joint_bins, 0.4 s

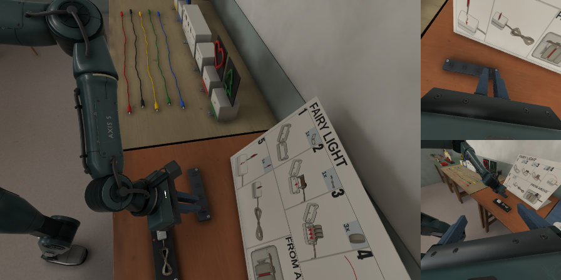R joints 5 40 17 127 -75 82 -51, 373 -196 1070, 28 90 -35, 95 -22 21, 110. L joints 86 26 -117 91 34 -72 -69, 598 178 866, 68 31 -67, 40 -92 -2, 12. Torso joints 404. Base. Camera 606 -29 1390, 0 61 -79, 98 15 12

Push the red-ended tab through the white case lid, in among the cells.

128 128 128 128 128 128 128 255 121 123 129 106 129 141 123 28 128 128 128 128
